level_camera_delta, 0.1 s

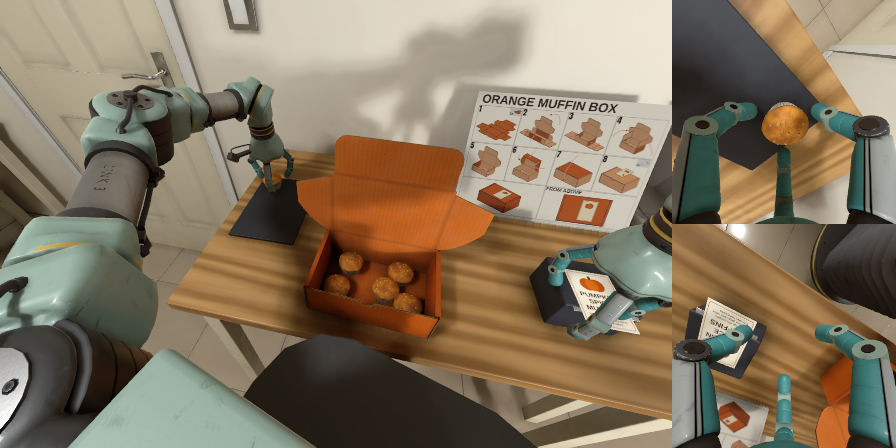R 371 377 199, 1 100 1, -98 0 21, 80, tips 0 -48 146, 41 24 147, -41 24 147. L -184 480 656, -1 100 10, -90 -5 43, 70, tips 0 43 146, 37 -21 146, -37 -21 147. Base. Head 28 45. Camera 516, 0 71 70, 100 0 0

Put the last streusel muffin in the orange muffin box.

R500500500500500500501t500500500i500500500m500500500 L500502500500500500501t500500500i500500500m500500500 B500500500
